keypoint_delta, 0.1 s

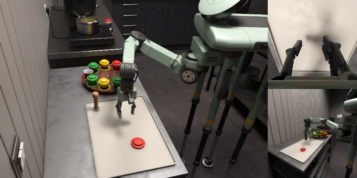R -4 768 899, 0 100 0, -96 0 -29, 57. Base. Camera 1657, 3 57 82, 100 -5 0

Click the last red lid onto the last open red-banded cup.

R523509450501500502503500497 B500500500
